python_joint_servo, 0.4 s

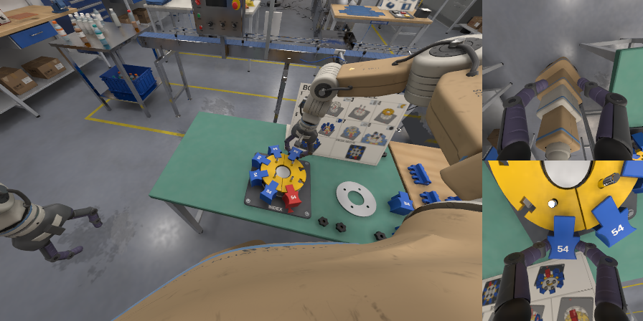R joints 95 42 -119 84 -64 6 95, 419 -365 89, -1 1 -100, 80 60 0, 32, tips 0 -24 145, 0 25 146. L joints 107 58 -117 130 -75 -2 -55, 289 346 153, 0 0 -100, 83 -56 0, 47, tips 0 32 146, 0 -32 146. Torso joints 582. Base. Head -17 54. Camera 87 -22 621, 55 -17 -82, -30 -95 0
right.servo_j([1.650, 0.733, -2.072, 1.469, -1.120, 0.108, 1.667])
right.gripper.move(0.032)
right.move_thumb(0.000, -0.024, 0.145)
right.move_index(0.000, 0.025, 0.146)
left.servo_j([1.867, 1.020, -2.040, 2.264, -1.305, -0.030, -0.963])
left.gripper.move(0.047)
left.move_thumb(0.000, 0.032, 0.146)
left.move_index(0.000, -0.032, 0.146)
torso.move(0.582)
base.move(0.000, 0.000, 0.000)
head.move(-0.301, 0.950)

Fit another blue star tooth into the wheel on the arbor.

right.servo_j([1.632, 0.732, -2.072, 1.461, -1.105, 0.096, 1.662])
right.gripper.move(0.017)
right.move_thumb(0.000, -0.018, 0.143)
right.move_index(0.000, 0.014, 0.143)
left.gripper.move(0.048)
head.move(-0.299, 0.950)
